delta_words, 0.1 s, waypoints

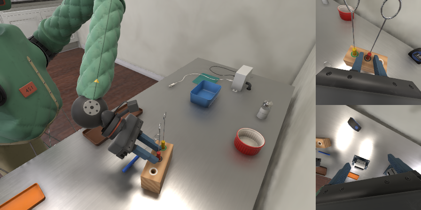R -94 232 -15, 0 100 0, -3 0 -100, 110. L 2 409 303, 80 58 -18, -21 -1 -98, 30. Camera 492, 1 61 79, 100 -2 0

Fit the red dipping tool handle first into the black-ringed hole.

R right 0 tipaway 0 L left 8 up 3 away 2 tipaway 0
